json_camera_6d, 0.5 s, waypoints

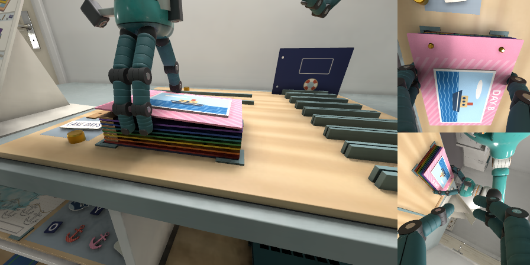R 178 -232 247, -86 46 -24, -12 -63 -77, 28, tips 0 -23 145, 12 22 147, -12 22 146. L -57 -43 247, 4 90 44, 22 -44 87, 124, tips 0 73 146, 12 -68 147, -12 -68 147. Base. Head 13 25. Camera 898, 0 -91 -42
{"right": {"position": [0.178, -0.232, 0.247], "rotation": [0.503, 0.627, -0.595, -0.121, -0.630, -0.767], "gripper": 0.028, "thumb": [0.000, -0.023, 0.145], "index": [0.012, 0.022, 0.147], "middle": [-0.012, 0.022, 0.146]}, "left": {"position": [-0.057, -0.043, 0.247], "rotation": [-0.974, -0.063, 0.218, 0.223, -0.436, 0.872], "gripper": 0.124, "thumb": [0.000, 0.073, 0.146], "index": [0.012, -0.068, 0.147], "middle": [-0.012, -0.068, 0.147]}, "base": [0.000, 0.000, 0.000], "head": [0.232, 0.434]}

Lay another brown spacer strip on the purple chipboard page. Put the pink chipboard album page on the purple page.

{"right": {"position": [0.179, -0.231, 0.247], "rotation": [0.500, 0.628, -0.597, -0.122, -0.631, -0.766], "gripper": 0.028, "thumb": [0.000, -0.024, 0.145], "index": [0.012, 0.023, 0.146], "middle": [-0.012, 0.022, 0.146]}, "left": {"position": [-0.057, -0.042, 0.245], "rotation": [-0.974, -0.063, 0.219, 0.224, -0.437, 0.871], "gripper": 0.110, "thumb": [0.000, 0.064, 0.149], "index": [0.012, -0.060, 0.149], "middle": [-0.012, -0.058, 0.149]}, "base": [0.000, 0.000, 0.000], "head": [0.232, 0.434]}
